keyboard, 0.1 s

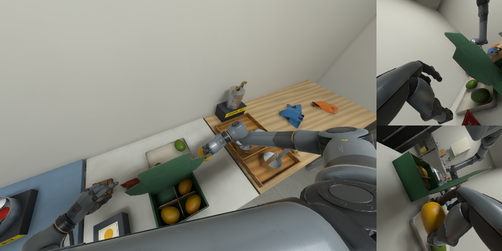R 96 647 329, -52 84 11, -66 -32 -68, 40, tips 16 9 124, 27 85 125, 6 45 63, -14 42 56. L -334 595 125, 38 65 66, -40 76 -52, 45, tips 17 -4 124, 27 -88 125, 6 -44 75, -13 -40 66. Base. Camera 769, 0 78 63, 100 0 0

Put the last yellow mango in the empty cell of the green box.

R> d9 r2 s17 i1 e3 l1 x15
